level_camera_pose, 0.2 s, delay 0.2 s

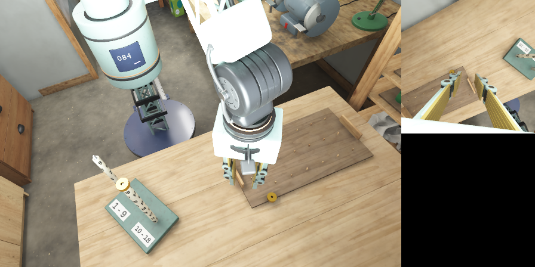R 42 596 275, -1 100 1, -97 -1 22, 44. Camera 805, -10 81 58, 99 12 0
R511649319499600501403499522044

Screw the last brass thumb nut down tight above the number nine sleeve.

R522657320500600500402500482044
